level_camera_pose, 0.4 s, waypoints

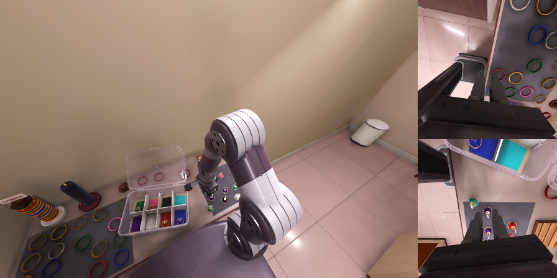R -9 662 305, -2 100 0, -62 -1 79, 24. L -463 625 -42, 1 100 0, -44 0 90, 16. Base. Camera 1615, 0 70 72, 100 0 0
R498666326498600500438499579024 L384656239501600500456500590016 B500500500

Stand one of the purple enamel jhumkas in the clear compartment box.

R504672331499600501428498569024 L384656239501600500457500590016
